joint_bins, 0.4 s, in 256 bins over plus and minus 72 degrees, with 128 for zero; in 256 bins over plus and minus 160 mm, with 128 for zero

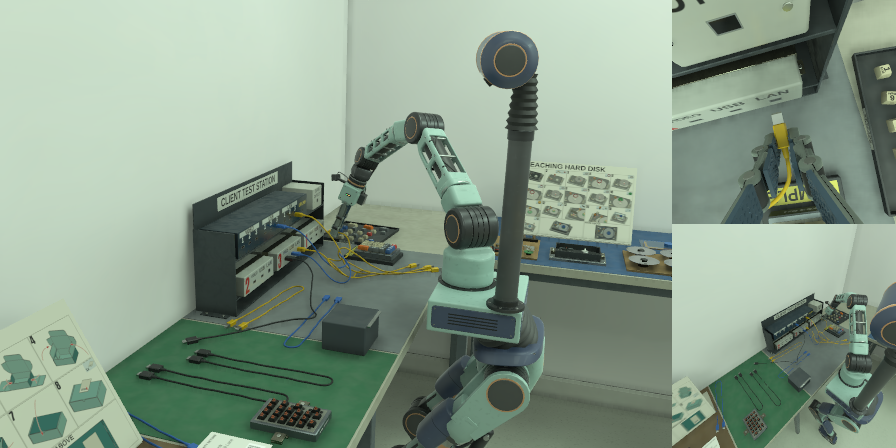R joints 53 49 9 71 14 47 -57, 547 -453 882, 38 1 -93, 2 -100 -1, 13. Torso joints 295. Base. Camera -173 1665 1536, 31 -91 -27, -95 -33 2

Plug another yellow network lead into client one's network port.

127 129 128 126 128 129 129 0 128 128 128 128
